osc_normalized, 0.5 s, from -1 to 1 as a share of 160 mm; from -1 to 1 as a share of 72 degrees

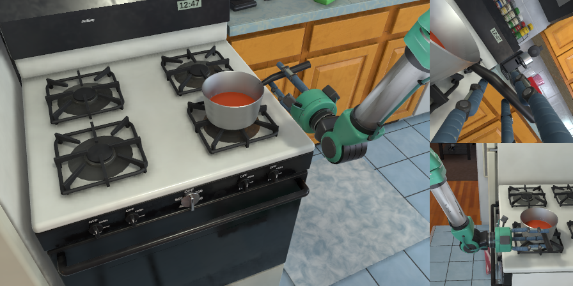R 758 125 1030, 100 0 1, -1 16 99, 52. Camera -29 645 1644, 67 -27 -69, -37 -93 1

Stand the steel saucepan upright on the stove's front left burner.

[0.077, 0.006, 0.006, 0.000, -0.001, 0.003, 0.20]
